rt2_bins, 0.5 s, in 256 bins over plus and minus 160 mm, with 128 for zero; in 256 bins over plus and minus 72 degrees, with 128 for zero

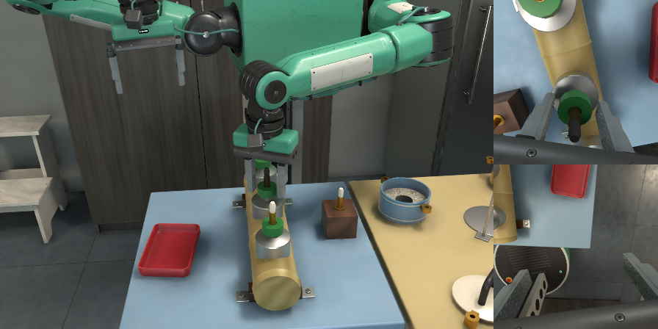R 359 -409 311, 0 0 -100, 0 -100 0, 110. L 537 -229 136, 0 0 -100, -61 -79 0, 49. Camera 1273 -453 627, -84 21 -49, 27 96 -4

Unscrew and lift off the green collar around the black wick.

0 128 128 128 128 128 128 0 128 128 128 128 128 120 194
